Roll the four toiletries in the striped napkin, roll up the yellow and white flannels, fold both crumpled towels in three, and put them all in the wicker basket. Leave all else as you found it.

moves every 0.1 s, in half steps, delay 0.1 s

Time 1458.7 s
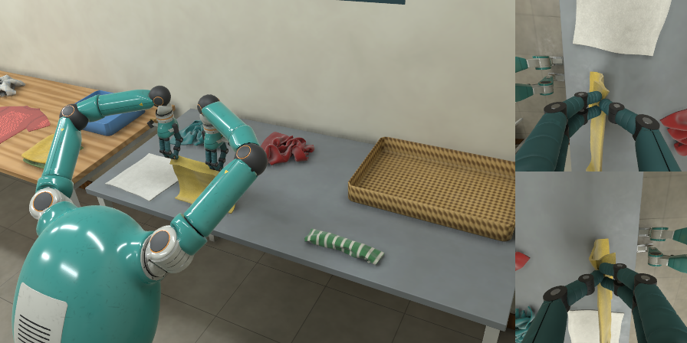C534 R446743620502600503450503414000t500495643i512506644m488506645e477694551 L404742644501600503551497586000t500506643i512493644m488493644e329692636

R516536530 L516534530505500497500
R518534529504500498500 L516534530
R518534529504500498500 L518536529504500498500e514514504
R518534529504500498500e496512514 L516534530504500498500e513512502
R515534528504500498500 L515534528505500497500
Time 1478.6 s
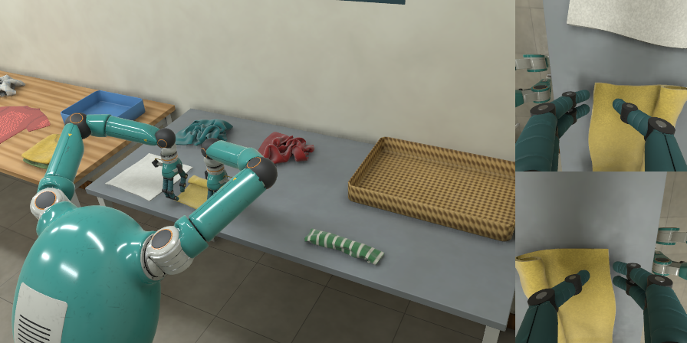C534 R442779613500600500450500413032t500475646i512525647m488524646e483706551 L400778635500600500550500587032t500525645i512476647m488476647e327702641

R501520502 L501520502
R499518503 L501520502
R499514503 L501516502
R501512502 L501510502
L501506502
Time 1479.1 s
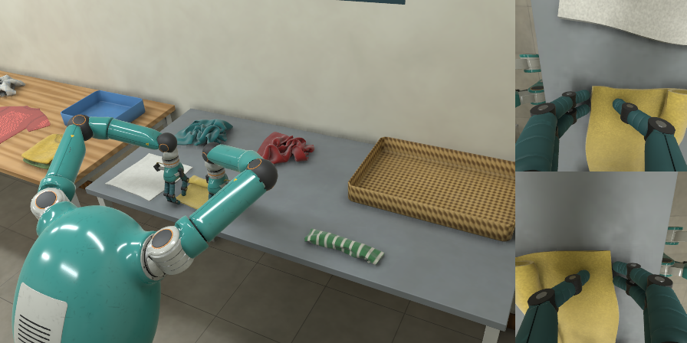C534 R442783614500600500450501414032t500476645i512525647m488524646e483708553 L400783636500600500550500587032t500525645i512476647m488476647e328705642

hold
hold
R500504500498500501500i500499500 Li500501500
Rt500506499i500495499m500496499 Lt500495499i500505499m500505499
R500506500t500511497i500490498m500491498 L500504500t500489497i500510497m500510497
Rt500516495i500488496m500488497 L500506500t500484495i500513496m500513496
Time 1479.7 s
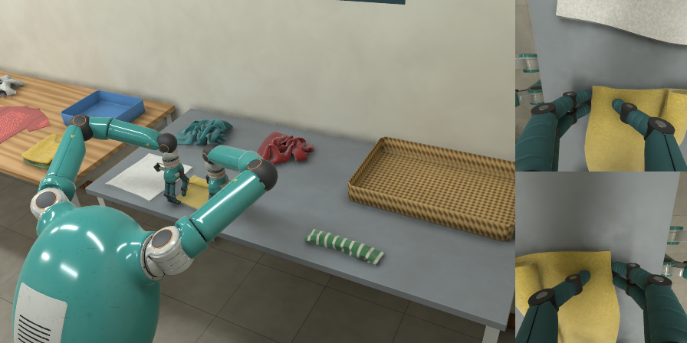C534 R442784614500600500449500414024t500480644i512521646m488521646e483708553 L400783636500600500550500587024t500521644i512480646m488480646e328705642

Rt500511497 Lt500489496i500509497m500509497
R499504498t500504499i500496499m500496499 L498504501t500496500i500504500m500504500
R499504498t500499502i500500502m500500501 L500504500t500502502i500500501m500500501
R500504500t500497502i500502502 L500504500t500504503i500498502m500498502
R502506499t500496503m500502502
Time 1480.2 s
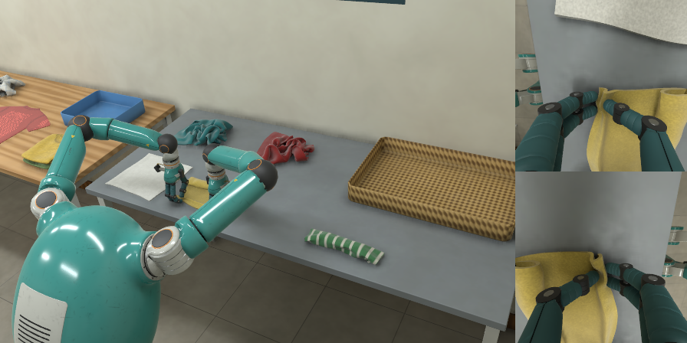C534 R442784614500600500450500414009t500489642i512514645m488515645e483708553 L400783636500600500550500587008t500512642i512487645m488486645e328705642

Ri500501501 L500506500t500504502
Ri500501501 Li500499501m500499501
Rt500496502 Lt500505503
hold
Rt500495502i500502500m500501500 Lt500506503i500497501m500497501
Rt500492503i500504501m500503501 Lt500507503i500495501m500496501
Rt500491503i500505501m500504501 Lt500508503i500494501m500495501
Rt500490503i500505501m500504501 L499506503t500509503m500495501
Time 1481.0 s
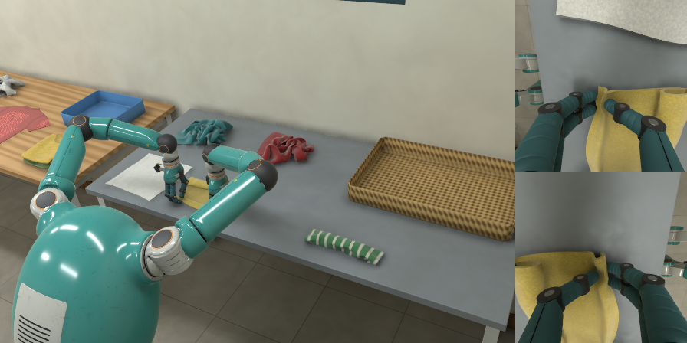C534 R442784614500600500450500414012t500487643i512516646m488517646e483708553 L400783636500600500550500587012t500513643i512484646m488484646e328705642

Rt500489503i500505501m500504501 Lt500510503i500495501m500495501
R501506502t500489503 L499506503500500500500t500510502
Rt500489503i500504501m500503500 Lt500510502i500497500m500497500
Rt500495502i500501500m500500499 Lt500505502i500499500m500499500
R503508501t500502500i500496499m500496499 Lt500496500i500504499m500504499
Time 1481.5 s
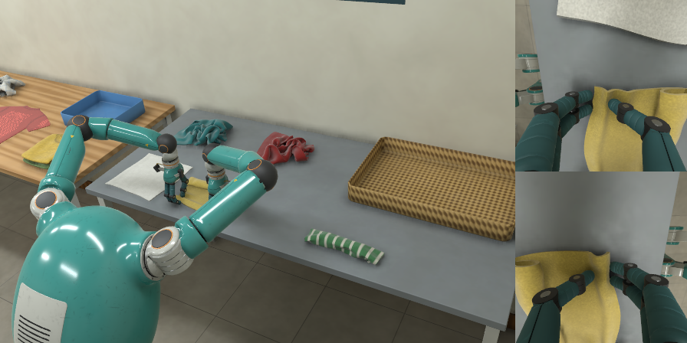C534 R442784614500600500450500414023t500481644i512521647m488521647e483708553 L400783636500600500550499586024t500520644i512479647m488479647e328705642

Rt500508498i500492498m500491498 Lt500489497i500510497m500510497
Rt500513495i500488496m500488496 Lt500482493i500516495m500516495
Rt500516493i500486495m500486495 Lt500480491i500516494m500516494
R499504498t500514495i500488496m500489496 L500504500t500486494
Rt500508497i500493498m500493498 L500504500t500493498i500507499m500506499
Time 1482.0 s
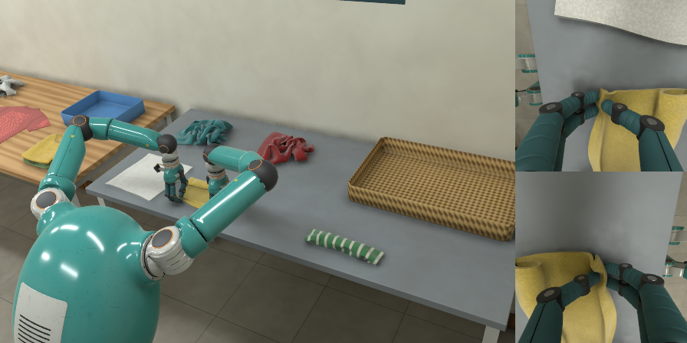C534 R442784614500600500450500414002t500491641i512510643m488510643e483708553 L400784636500600500550500587000t500507641i512490643m488491643e328705642

R500504500t500505499i500496500m500496500 Lt500497500i500503500m500502500
R502506499t500502500i500498500m500498500 L500506500t500500501i500501501m500500501
Rt500500501i500500501m500499501 Lt500501501i500501500m500499501
R502508499i500499500 Lt500502501i500501500
Lt500503502i500500501m500499501
Rt500503500i500497499m500496499 Lt500507504i500497502m500497502
Rt500508497i500492497m500492497 Lt500501501i500502500m500502500
R503506501t500511495i500490496m500490496 Lt500494498i500507497m500508497
Rt500510496 L501508502t500490496i500510496m500511496
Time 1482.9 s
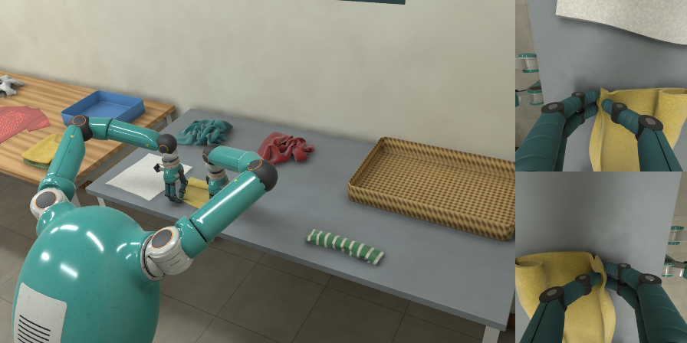C534 R442784614500600500450500414001t500492642i512510645m488510645e483708553 L400783636500600500550499587002t500509643i512489646m488490645e328705642

R500508500t500512495i500489496m500489496 L501506502t500488495i500511495m500511495
Rt500517492i500486494m500485494 Lt500483492i500515494m500514494
Rt500517491i500485494m500485493 Lt500483491i500515493
R502506499t500518491m500484493 Lt500483490i500516493m500514493
Lt500482490m500514493
Ri500485493
Rt500518490i500484493
R502508499
hold
hold
L500508500
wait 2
R503500501 L499500503
R504494503 L500494504
R505484504 L504484507498502501500
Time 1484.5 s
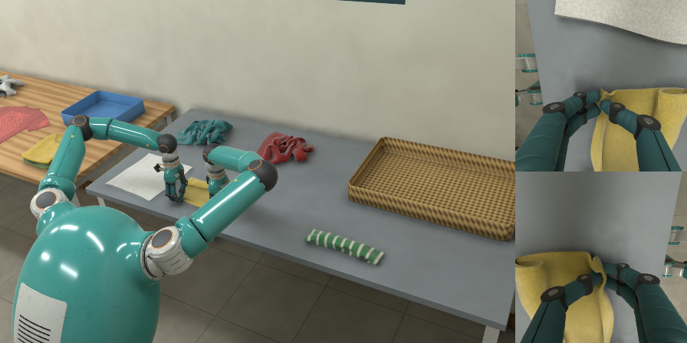C534 R442784614500600500450500414000t500492643i512509645m488509645e483708553 L400783636500600500550500587000t500506642i512492645m488493645e328705642

R506474506 L505474509
R508470511496500502500 L507470512496500502500m500515493
R510472515495500503500 L507472517495500503500
R510474518493500504500 L508474519494500506500
R510474518493500504500 L510476518494500506500
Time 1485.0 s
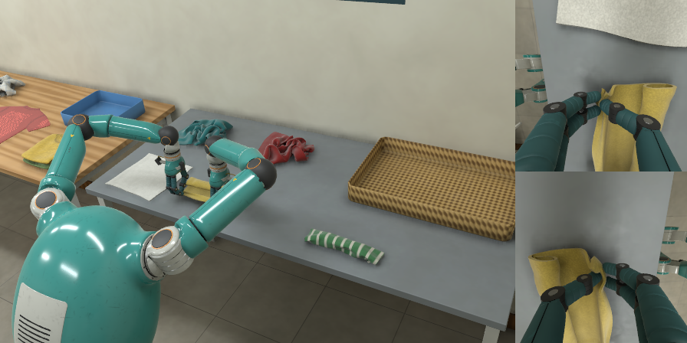C534 R444777617498600497449497414000t500492643i512509645m488509645e482707554 L402776639498600497551503586000t500506642i512492645m488493645e330704641

R511476517493500504500 L511476517493500504500
R512478518493500504500 L510478519493500504500
R514480522491500505500 L511480521491500505500
R515482524489500506500 L512482523489500506500
R515484524489500506500m500483492 L513484525489500506500
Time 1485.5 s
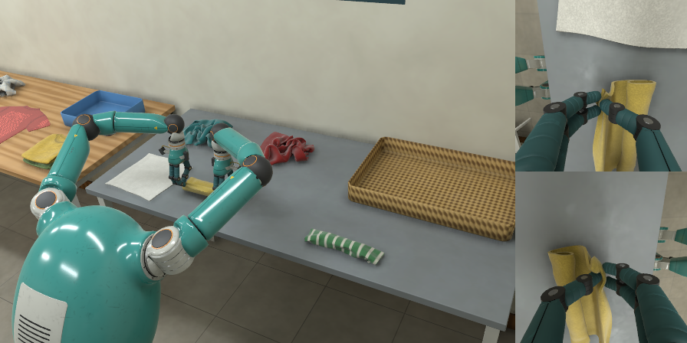C534 R447771622494599489450488414000t500493643i512509645m488510645e478708559 L405770644494599489550512585000t500506642i512492645m488493645e335704641

R513484525491500505500e476500527 L513484525492500507500i500516493
R514486526489500506500e471500530 L514486526490500507500
R517488527489500506500 L515490528490500507500
R518496529488500507500 L515496528488500507500
R518500529486500508500 L516498530488500507500
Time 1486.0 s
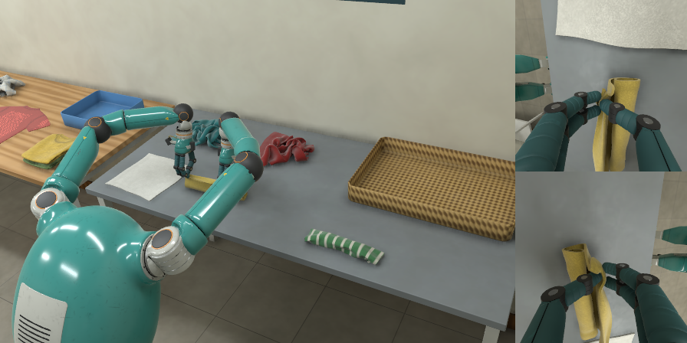C534 R451767629488597480451476416000t500493643i512509645m488510645e471710568 L409766651488597480549524584000t500506642i512492645m488493645e347708639

R518502529486500508500 L516500530487500509500
R518504529488500507500 L515504528487500509500
R516506525489500506500t500518490 L512508523490500507500
R512512514488500504500 L508508519491500505500
R510516506490502503500 L505506513495500503500
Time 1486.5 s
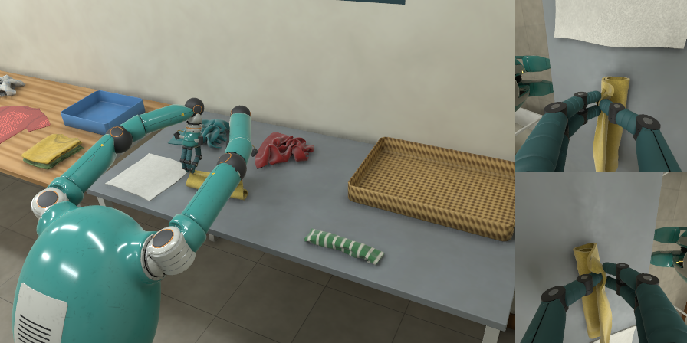C534 R455768635481593468453463420000t500493642i512509645m488510646e454719581 L413767658481593468547537580000t500506642i512492645m488493645e365718631

R506504506498500501500e437528530 L503504505497500504500
Re469510514 L499502503
hold
hold
R501500502
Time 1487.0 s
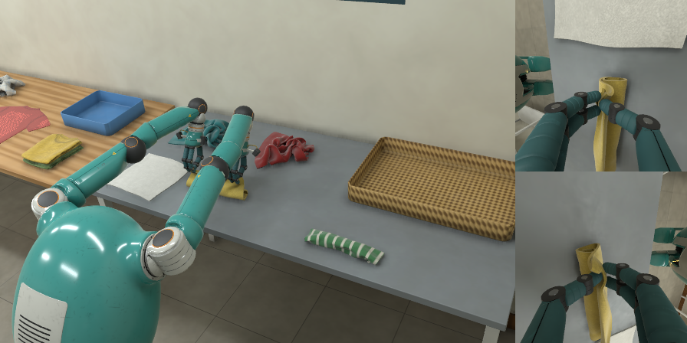C534 R455769636480592466454460421000t500493642i512509645m488510646e445723585 L414768658480592466547540579000t500506642i512492645m488493645e372722626

hold
hold
R504502503504500498500e527482487 L502502504504500498500e498502501
R504504507507500496500e546472480 L504504507507498496500e498500501
R507506510511502494500e548470476 L506508511510498493500e446474538
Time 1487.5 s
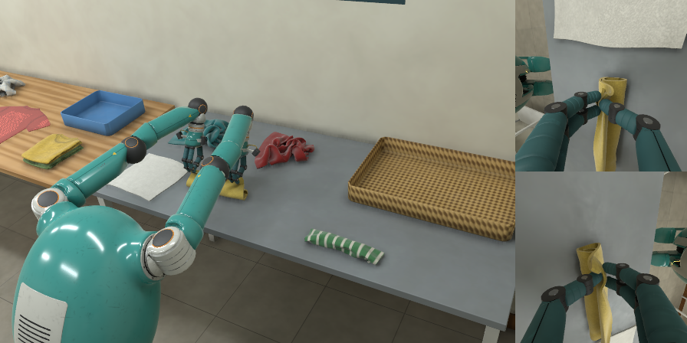C534 R456769637482593468453463420000t500493642i512509645m488510646e450720583 L414768659480593468547538580000t500506642i512492645m488493645e372721626

R507510512512502493500 L506512511513498491500
R505512513512502493500 L504512512513498491500
R507512512512502493500 L508512511512500493500
R507514510511500494500 L507514510511500494500
R505516509510500497500 L505516509506500494500
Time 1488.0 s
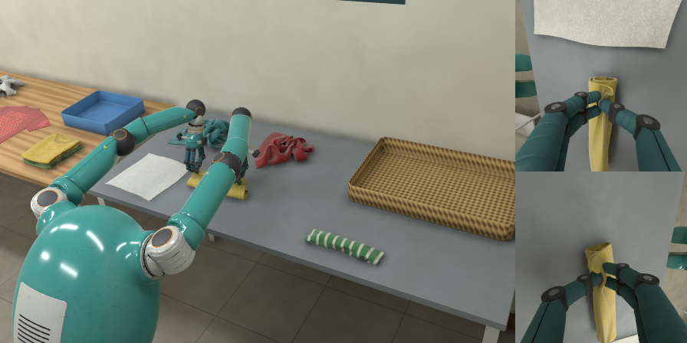C534 R457772640487596477451474417000t500493642i512509645m488510646e457716579 L416771662486596477549526583000t500506642i512492645m488493645e361717634

R504514507 L502514508504500495500
R503510505504500498500 L503510505504500498500
R502506504 L502504504
hold
hold
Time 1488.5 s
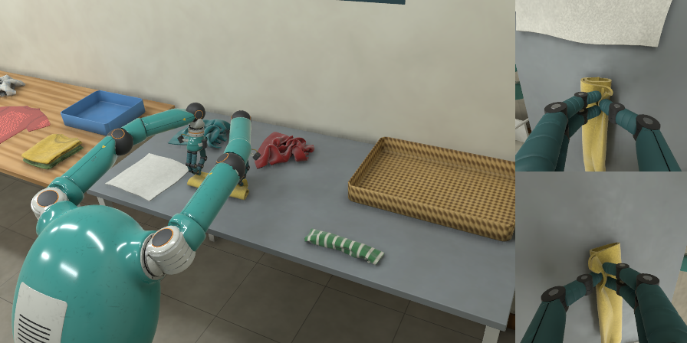C534 R458775642489597481451478416000t500493643i512509645m488510646e459716578 L417774664489597481549522584000t500506642i512492645m488493645e360717634

hold
R501498502504500498500t500517491i500485493m500484493 L500500500504500498500t500485492i500514493m500513494
R501498502507500496500t500516492 L501500502509500495500t500486493i500512494m500512495
R501498502512500493500t500511495i500490496m500489495e524472478 L502498504512500493500t500491496i500509496m500508497
R501498502516502491500t500499500i500499499m500498499 L502498504516500491500t500502500i500499499m500498500
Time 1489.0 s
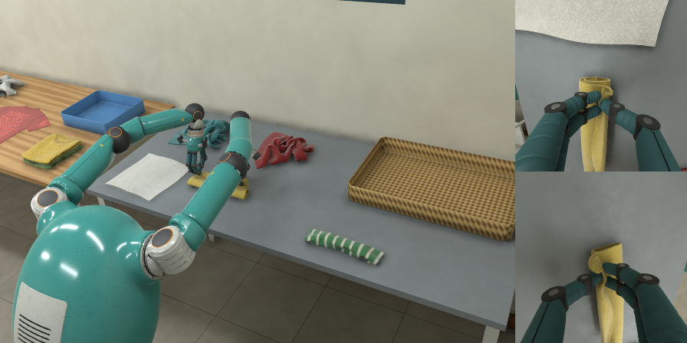C534 R458775642492599486450484415000t500493643i512509645m488510646e462713575 L417774664492599486550516585000t500506643i512492645m488493645e356715636

R502496504516502491500t500492503i500505501m500505501 L502498504515500490500t500509502i500493501m500492501
R503496505514500492500t500490503i500507501m500506501 L503496505513500491500t500510503i500493501m500492501
R502498504511500494500t500487502i500510501m500509501 L503498505511500494500t500514503i500490502m500489502
R502498504507500496500t500494500i500505500m500505500 L502498504507500496500t500507502i500494501m500494501
R503496505507500496500t500494500i500506500m500506500 L502498504507500496500t500507500i500493500m500493500e493484499
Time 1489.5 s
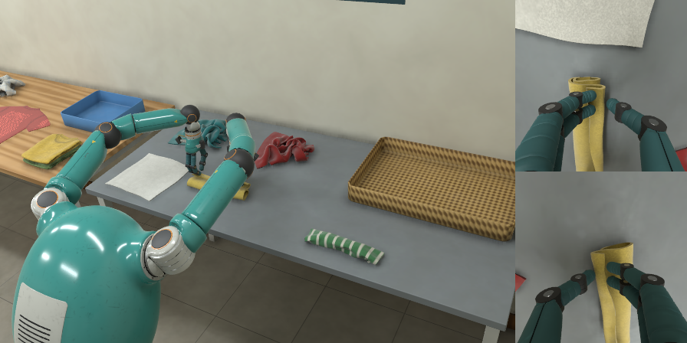C534 R459774643498600497449496414021t500480646i512518647m488518647e467709570 L418773665498600497550503586020t500520646i512483647m488482647e350712638

R503496505507500496500i500503500 L503498505507500496500t500502500i500496500m500497500e493488499
R502496504507500496500t500495500i500506500m500506500 L502496504507500496500t500505500i500494500m500494500e492492502
R502498504505500497500i500504500m500504500 L502498504504500495500t500503500i500496500m500496500
R502498504505500497500t500496500i500505500m500505500 L502498504504500495500t500505500i500495500m500495500
R502500504i500503500 L502500504504500498500
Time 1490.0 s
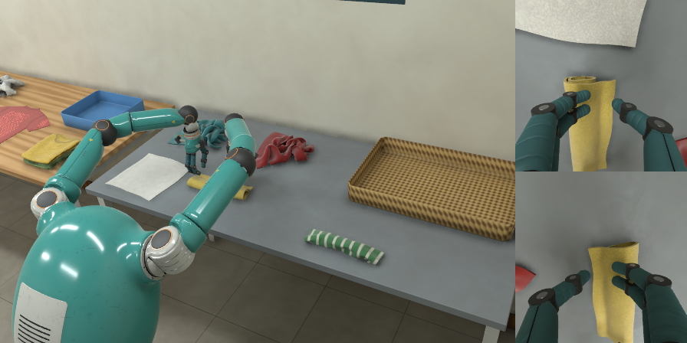C534 R460773645502600503449504414033t500474646i512525647m488525647e468707569 L418773667502600503550496586033t500526646i512475647m488475647e347709639

R501500502502500499500
R500500500
hold
hold
hold
R491500500t500498500i500502500m500502500 L492492502
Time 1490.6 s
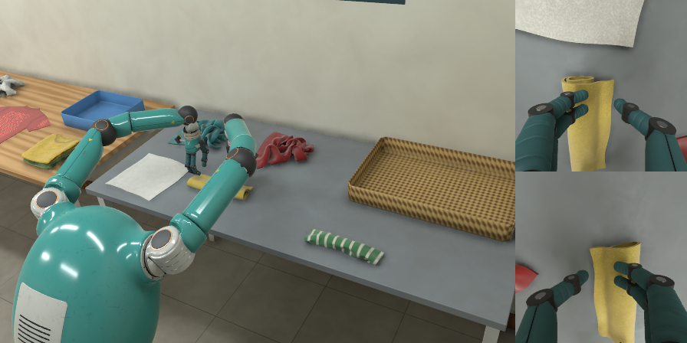C534 R460773645502600504449504414036t500473646i512526647m488526647e468707568 L419773667502600503550496586036t500527646i512474647m488474647e347709639

R482498501498500501500t500496500i500504500m500504500 L481484503498500501500
R470498503496500502500t500494500i500506500m500505500 L469474506496500502500
R462498502495500503500t500496500i500503500m500503500 L462468505496500502500
R458498502t500494500i500506500m500506500 L455464501496500502500
R458498502496500502500t500497500i500503500m500504500e477492512 L449464494496500502500
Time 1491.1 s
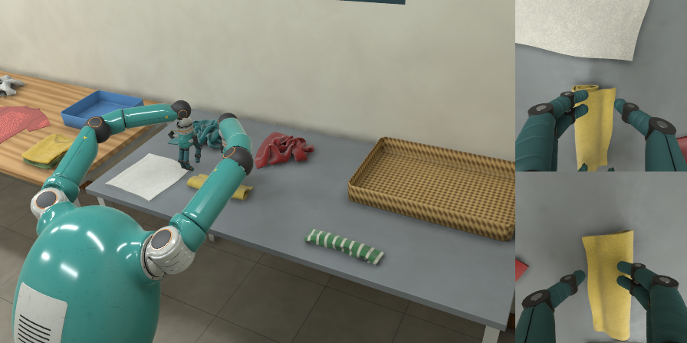C534 R452773645500600501449501414047t500467646i512531647m488531647e465707571 L410766668501600501550499586036t500527646i512474647m488474647e340705640

R454500504t500494500i500507500m500507500 L442466486
R454502504t500497500i500503500m500503500 L437466480
R454504504t500493500i500507500m500506500 L436466478
R457504505t500496500i500503500m500503500 L435468476
R462506505t500494500i500506500m500506500 L436468473
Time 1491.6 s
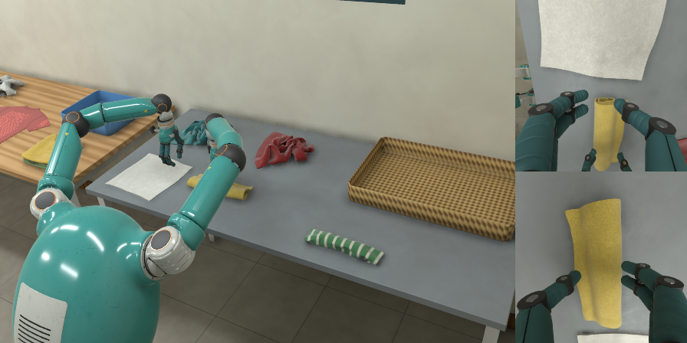C534 R440773646500600500449500414061t500460646i512539647m488538647e460706574 L394757663501600501550499586036t500527646i512474647m488474647e321699640

R470510503t500497500m500504500 L436468471e437478489
R480512502502498499500i500503500 L440470464e438480486
R489514501 L441470459e440484485
R494514501502500499500 L443470458
R496516500i500499500m500500499 L443472458
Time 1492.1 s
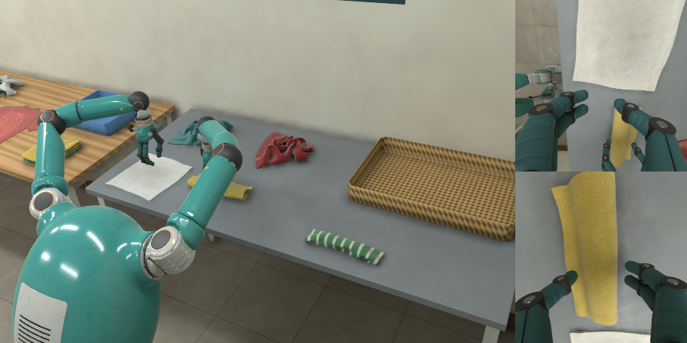C534 R435777647501600501450501413067t500457646i512542647m488542647e458707576 L377748653501600501550499586036t500527646i512474647m488474647e304695637

R498516501502500499500 L446474459
R498516501t500501500m500499500 L449474460
R498518501 L459478463
R497520499 L468484467
R499516498 L479490475
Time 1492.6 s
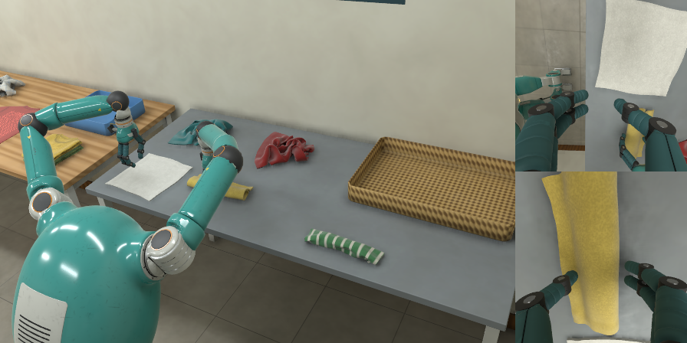C534 R434781647501600502450502413066t500458646i512541647m488541647e458709576 L365742643501600501550499586036t500527646i512474647m488474647e291695632

R500510500 L486494483
L493496490
hold
hold
hold
Rt500502500i500499500m500499500
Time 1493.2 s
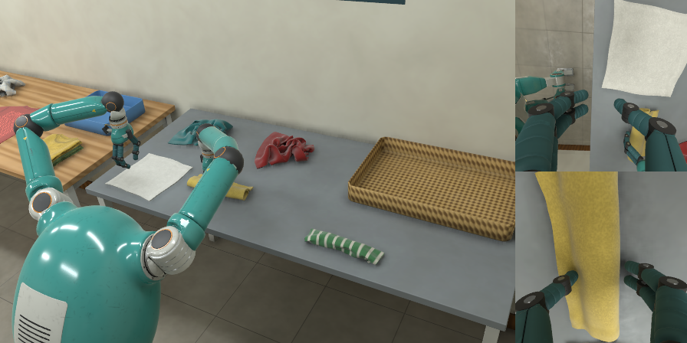C534 R434783647501600502450502413066t500458646i512541647m488541647e458710576 L363741640500600500550500586036t500527646i512474647m488474647e289695632

Rt500504500i500497500m500497500
Rt500501500i500499500m500499500
Rt500503500i500497500m500497500
Rt500501500i500499500m500499500
Rt500504500i500497500m500497500
Rt500503500i500497500m500497500
hold
Rt500504499i500497499m500497499
Rt500501500i500498500m500499500
Rt500501500i500499500m500499500
Rt500503500i500498500m500497500
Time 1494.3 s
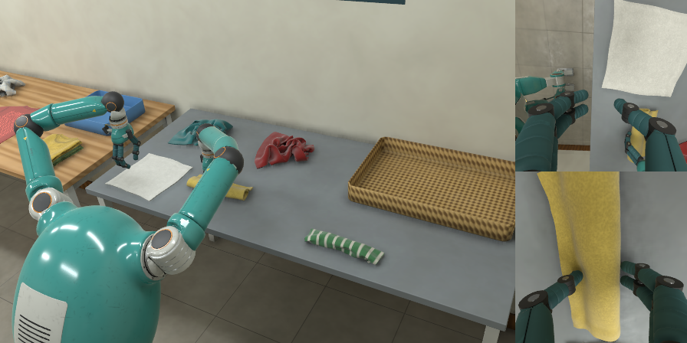C534 R434783647501600502450502413052t500466645i512535646m488535647e458709576 L363741640500600500550500586036t500527646i512474647m488474647e289695632

hold
Ri500497500
Rt500503500i500497500m500497500
Rt500503500i500497500
Ri500497500m500497500
Rt500503500i500497500m500497500
Ri500497500
Rt500503500i500497500m500497500
Rt500503500i500497500
Rm500497500
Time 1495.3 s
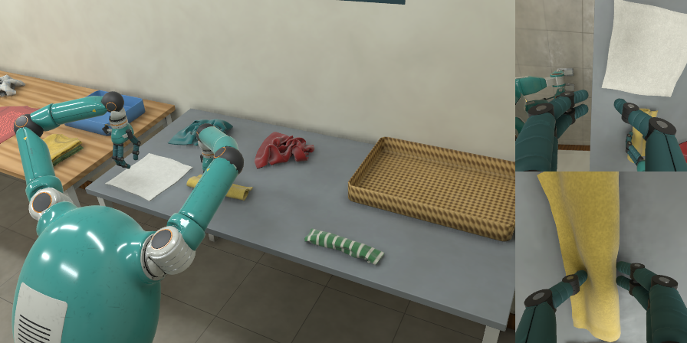C534 R434783647501600502450502413038t500473645i512528646m488528646e458709576 L363741640500600500550500586036t500527646i512474647m488474647e289695632

Rt500503500i500497500m500497500
hold
Rt500503500i500497500m500497500
Rt500503499
R500502500t500503499i500497500m500497500
Rt500503499
hold
R500500500i500498500m500498500
Rt500502500e495490498
Le501494497
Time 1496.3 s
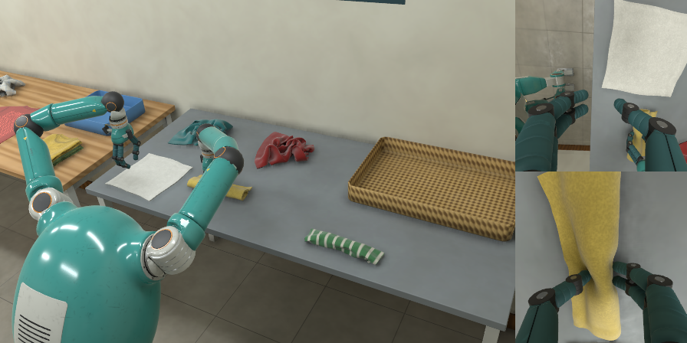C534 R434783647501600502450502413029t500477645i512524647m488523647e458709576 L363741640500600500550500586036t500527646i512474647m488474647e289695632

Ri500498499m500498499
Rt500503499i500497499
hold
Rt500502500m500499500
hold
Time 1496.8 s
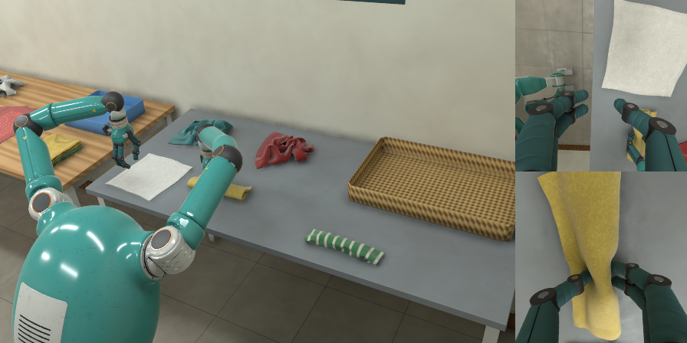C534 R434783647501600502450502413025t500480645i512521646m488521646e458708576 L363741640500600500550500586036t500527646i512474647m488474647e289694631

hold
R500496500t500501500m500498500
R500490500t500502500i500499500
R502482499
R502478499498502501500i500498500
R503476501m500498500
R503476501498500501500t500502499i500498500
